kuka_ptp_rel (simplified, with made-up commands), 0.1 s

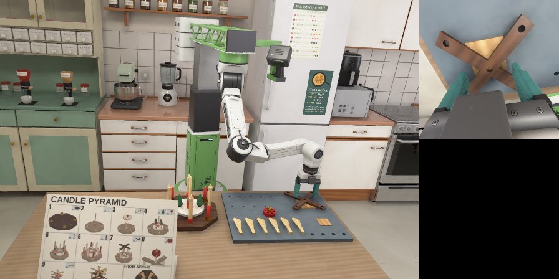R joints 18 51 -102 109 50 -93 106, 683 285 62, 0 0 -100, -21 -98 0, 80. Torso joints 529. Base. Camera 1811 -603 834, -88 30 -36, 30 95 6

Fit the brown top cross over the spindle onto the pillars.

PTP_REL {A1 0.03, A2 -0.18, A3 -0.18, A4 -0.36, A5 -0.24, A6 0.29, A7 -0.21}
